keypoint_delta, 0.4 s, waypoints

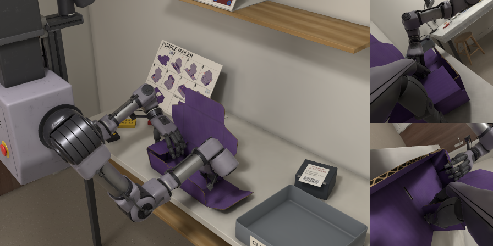R 86 1094 1486, 28 89 37, -68 -9 72, 5, tips 16 46 124, 22 59 124, 5 73 122, -13 70 122, -33 72 109. L -90 1054 1622, 10 98 -19, -65 21 73, 96, tips 15 9 124, 26 -106 124, 5 -106 125, -16 -107 122, -39 -99 105. Base. Camera 1872, -1 50 87, 100 2 0

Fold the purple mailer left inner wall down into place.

R498514501497501499503503492t502515493i499483493m500500500r500501500l500500500 L480440517534506475526471482t500500500i501499500m500502500r500500500l499496498 B500500500
